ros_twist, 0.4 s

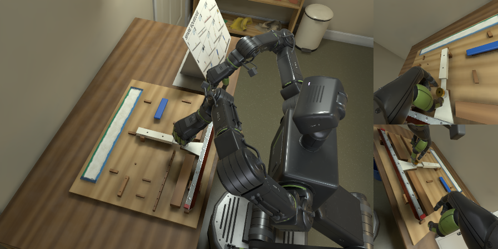R 366 -206 85, 0 1 -100, 84 55 0, 18, tips 15 24 124, 16 70 125, 6 43 74, -10 40 66, -21 39 60. L 425 35 75, 0 0 -100, -87 -50 0, 18, tips 15 -23 125, 15 -70 125, 6 -44 74, -10 -40 66, -21 -39 59. Base. Camera 289 621 945, 13 -59 -79, -96 -27 4

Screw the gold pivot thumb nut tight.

right_twist: {linear: {x: 0.000, y: 0.000, z: 0.000}, angular: {x: 0.00, y: 0.00, z: 0.00}}
right_gripper: {position: 0.017}
right_thumb: {thumb_x: 0.000, thumb_y: 0.000, thumb_z: 0.000}
right_index: {index_x: 0.000, index_y: 0.000, index_z: 0.000}
right_middle: {middle_x: 0.000, middle_y: 0.000, middle_z: 0.000}
right_ring: {ring_x: 0.000, ring_y: 0.000, ring_z: 0.000}
right_little: {little_x: 0.000, little_y: 0.000, little_z: 0.000}
left_twist: {linear: {x: 0.001, y: -0.001, z: -0.023}, angular: {x: 0.00, y: 0.00, z: 0.00}}
left_gripper: {position: 0.019}
left_thumb: {thumb_x: 0.000, thumb_y: 0.000, thumb_z: 0.000}
left_index: {index_x: 0.000, index_y: 0.000, index_z: 0.000}
left_middle: {middle_x: 0.000, middle_y: 0.000, middle_z: 0.000}
left_ring: {ring_x: 0.000, ring_y: 0.000, ring_z: 0.000}
left_little: {little_x: 0.000, little_y: 0.000, little_z: 0.000}
cmd_vel: {linear: {x: 0.000, y: 0.000}, angular: {z: 0.000}}
